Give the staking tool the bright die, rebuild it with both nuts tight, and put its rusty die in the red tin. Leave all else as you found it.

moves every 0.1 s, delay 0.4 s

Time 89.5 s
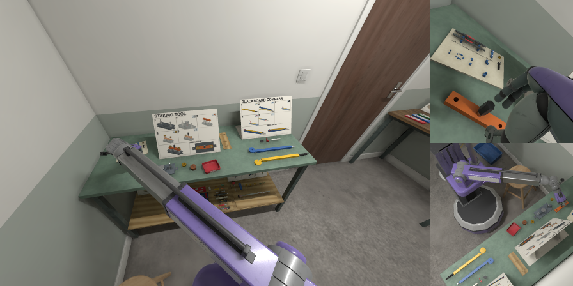C541 R380664401500600501484499599040t515520622i524575623m506575623r491532578l482532570e408615359 E490541

R500502506
R499506512
R499510513
R499514510
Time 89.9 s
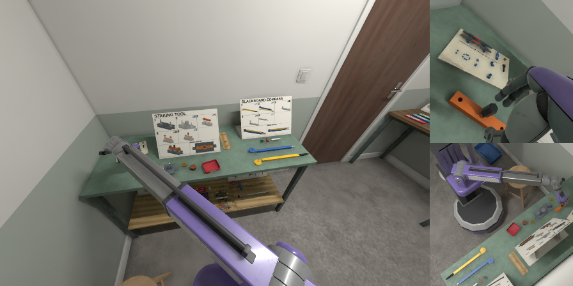C541 R379664401500600500482500598041t515519622i524576623m506576623r491532578l482532571e408615359 E490541

R499521505
R500526502
R501527499
R501524499
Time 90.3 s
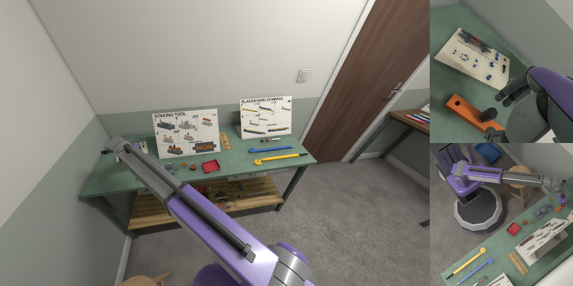C541 R379666405500600499483501598041t515519622i524576623m506576623r491532578l482532571e407617363 E490541

R501519499
R501513499
R501507499
hold
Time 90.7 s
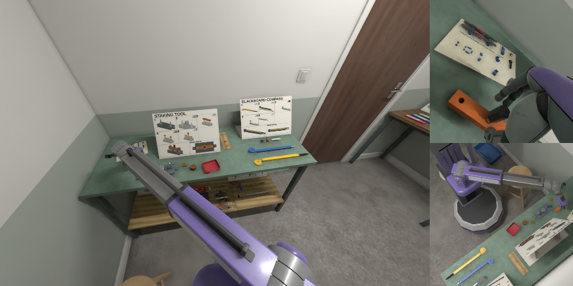C541 R379678406500600500482501598041t515519622i524576623m506576623r491532578l482532571e407628364 E490541

hold
hold
hold
Rt500502500i500498500m500498500
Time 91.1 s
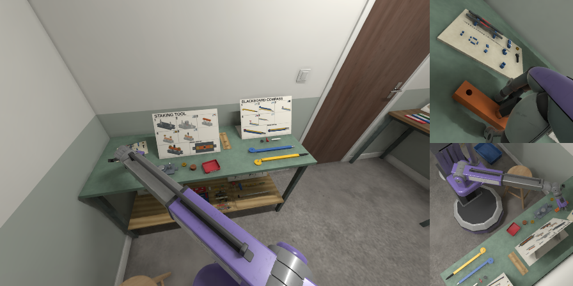C541 R379683406500600500483500598041t515519622i524576623m506576623r491532578l482532571e407631364 E490541

Rt500505500i500495500m500495500
Rt500505500
Rt500505500i500495500m500495500
Rt500504500i500495500m500495500
Rt500504500i500495500m500495500
Rt500504500i500495500m500495500
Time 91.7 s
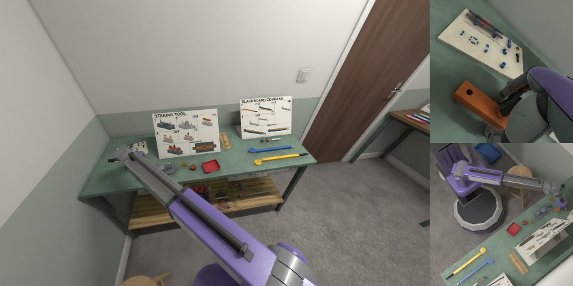C541 R378683406500600500483500598035t515522622i524572623m506573623r491532578l482532571e407631364 E490541

Rt500504500i500495500m500495500
Rt500503499i500498499m500499499l500501500
Rt501511497i499495499m500495498r500499497l501500498
Rt502519493i498491497m500492496r500499496l502499496
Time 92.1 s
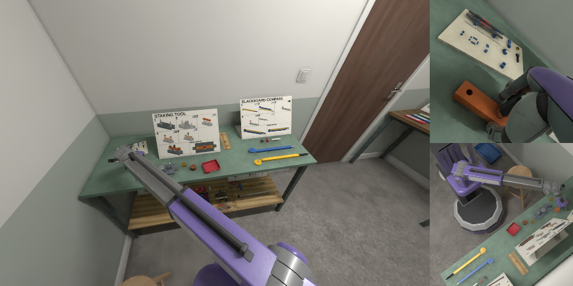C541 R378683406500600500483500598024t515527622i524566623m506567623r491532578l482532571e407631364 E490541

Rt502521492i498489497m499490496r500499496l502499496
R501497500t502521492i499488497m499489496r500499496l502499496
R501491500r500499496l502499496
R501483500r500499496l501499496
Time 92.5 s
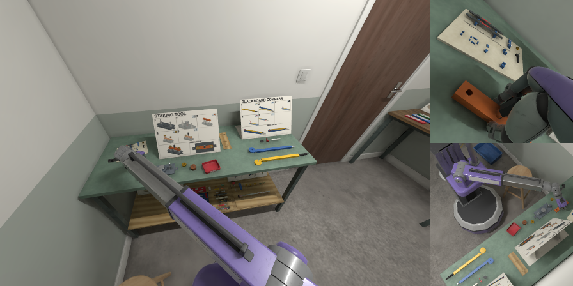C541 R378683406500600500483500598022t515528622i524565623m506566623r491532577l482532569e407631364 E490541

R501475499i498488497r500499496l501499496
R501470499r500499496
R502470499r500499496l501500498
R505474498r500499496l500501498
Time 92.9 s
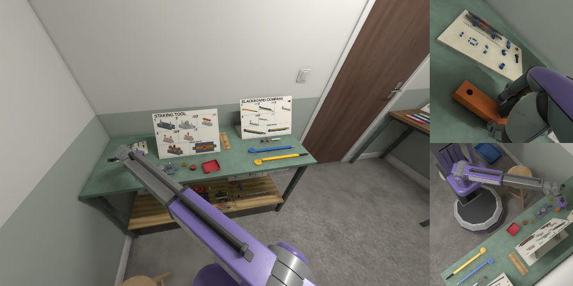C541 R379680406500600500483500598021t515529622i524565623m506565623r492530572l484530563e407629364 E490541

R514480496
R525483493r500500496l500501499
R537487490
R545489488r500500496l500501499
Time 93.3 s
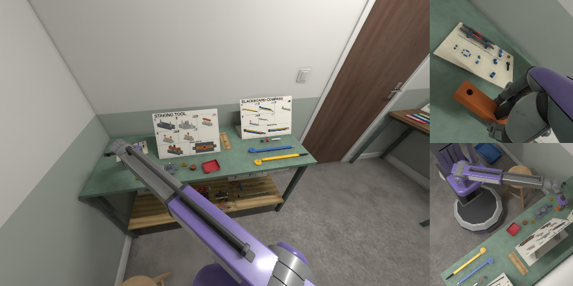C541 R379671406500600500483500598021t515529622i524565623m506565623r492529569l484530560e407621364 E490541

R549490488
R549490487
R545492488
R540494489
